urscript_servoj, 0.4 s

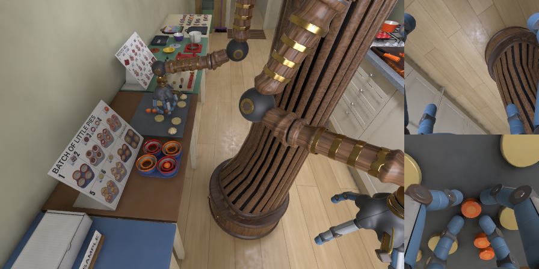R joints 10 -5 12 86 1 -82 -27, 458 -401 32, 0 0 -100, 100 8 0, 44, tips 0 -32 179, 31 0 179, 0 32 179, -32 0 179. L joints -23 26 128 120 -20 -103 53, 110 589 223, 0 0 -100, 97 -25 0, 195, tips 0 110 179, 110 0 179, 0 -110 179, -110 0 179. Torso joints 706. Base. Camera 580 623 841, -23 -66 -72, -94 34 -1
servoj([0.1719, -0.0791, 0.2084, 1.5055, 0.0159, -1.4297, -0.4662]) # right
rq_move(198) # right
set_thumb([0.000, -0.032, 0.179]) # right
set_index([0.031, 0.000, 0.179]) # right
set_middle([0.000, 0.032, 0.179]) # right
set_ring([-0.032, 0.000, 0.179]) # right
servoj([-0.4021, 0.4512, 2.2308, 2.1023, -0.3573, -1.7998, 0.9236]) # left
rq_move(0) # left
set_thumb([0.000, 0.110, 0.179]) # left
set_index([0.110, 0.000, 0.179]) # left
set_middle([0.000, -0.110, 0.179]) # left
set_ring([-0.110, 0.000, 0.179]) # left
set_torso([0.706])
set_base([0.000, 0.000, 0.0000])

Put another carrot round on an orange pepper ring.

servoj([0.1719, -0.0792, 0.2083, 1.5023, 0.0155, -1.4260, -0.4658]) # right
rq_move(219) # right
set_thumb([0.000, -0.023, 0.179]) # right
set_index([0.023, 0.000, 0.179]) # right
set_middle([0.000, 0.023, 0.179]) # right
set_ring([-0.024, 0.000, 0.179]) # right
set_base([0.000, 0.000, -0.0001])
